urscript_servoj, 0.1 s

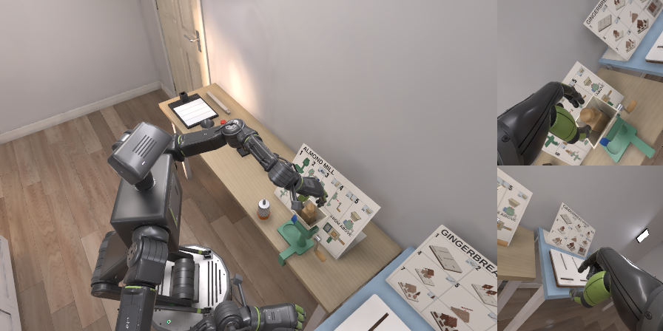R joints -43 78 56 126 56 -48 36, 461 -414 242, 47 -1 -88, 88 -1 47, 22, tips 15 21 124, 15 73 126, 6 43 74, -10 41 66, -22 39 60. L joints 109 -2 -87 65 66 -89 69, 582 -71 307, 8 6 -100, -99 -8 -8, 44, tips 15 -17 124, 23 -76 125, 6 -77 125, -10 -40 66, -21 -39 59. Torso joints 354. Base. Camera 313 -629 1166, 6 66 -75, 100 -9 0
servoj([-0.7423, 1.3612, 0.9774, 2.1985, 0.9763, -0.8461, 0.6353]) # right
rq_move(198) # right
set_thumb([0.015, 0.021, 0.124]) # right
set_index([0.015, 0.073, 0.126]) # right
set_middle([0.006, 0.043, 0.074]) # right
set_ring([-0.010, 0.041, 0.066]) # right
set_little([-0.022, 0.039, 0.060]) # right
servoj([1.9086, -0.0336, -1.5190, 1.1325, 1.1574, -1.5485, 1.2095]) # left
rq_move(137) # left
set_thumb([0.015, -0.017, 0.124]) # left
set_index([0.023, -0.076, 0.125]) # left
set_middle([0.006, -0.077, 0.125]) # left
set_ring([-0.010, -0.040, 0.066]) # left
set_little([-0.021, -0.039, 0.059]) # left
set_torso([0.354])
set_base([0.000, 0.000, 0.0000])

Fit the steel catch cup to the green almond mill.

servoj([-0.7431, 1.3605, 0.9757, 2.1989, 0.9738, -0.8442, 0.6365]) # right
set_index([0.015, 0.072, 0.126]) # right
set_middle([0.006, 0.043, 0.075]) # right
set_little([-0.021, 0.039, 0.060]) # right
servoj([1.9508, -0.0489, -1.5167, 1.0930, 1.1948, -1.5567, 1.1814]) # left
set_index([0.024, -0.077, 0.125]) # left
set_base([0.000, 0.000, -0.0001])
